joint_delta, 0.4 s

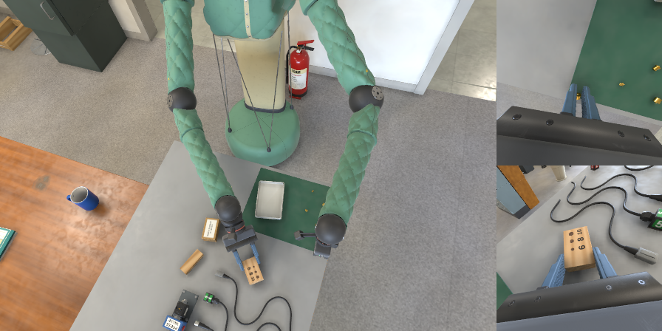R joints 55 -6 -51 46 -150 36 8, 1074 249 24, 67 47 -57, 57 -82 0, 50. L joints 57 37 -47 59 -120 92 -81, 965 474 24, -1 -7 -100, -100 4 0, 11. Torso joints 763. Camera 1277 421 1168, -44 -21 -87, -23 97 -11

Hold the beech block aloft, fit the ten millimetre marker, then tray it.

R506514500544509535501490 L497508537529531531523489 T501
